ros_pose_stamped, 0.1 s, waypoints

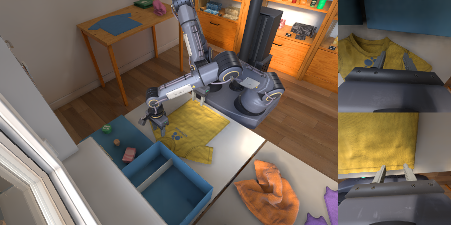R 242 -77 30, 0 0 -100, 0 -100 0, 50. L 538 -76 31, 0 0 -100, 0 -100 0, 50. Base. Camera 899 440 814, -45 -53 -72, -72 69 -6
right_pose: {position: {x: 0.2424, y: -0.0765, z: 0.0302}, orientation: {x: 1.000, y: -0.001, z: -0.002, w: 0.001}}
right_gripper: {position: 0.0495}
left_pose: {position: {x: 0.5382, y: -0.0762, z: 0.0313}, orientation: {x: -1.000, y: -0.001, z: -0.001, w: 0.001}}
left_gripper: {position: 0.0495}
base: {forward: 0.0000, left: 0.0000, turn_left: 0.000}

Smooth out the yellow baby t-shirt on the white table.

right_pose: {position: {x: 0.2431, y: -0.0764, z: 0.0299}, orientation: {x: 1.000, y: 0.000, z: -0.001, w: 0.000}}
left_pose: {position: {x: 0.5382, y: -0.0762, z: 0.0293}, orientation: {x: -1.000, y: 0.000, z: 0.001, w: 0.000}}
base: {forward: 0.0000, left: -0.0001, turn_left: 0.000}
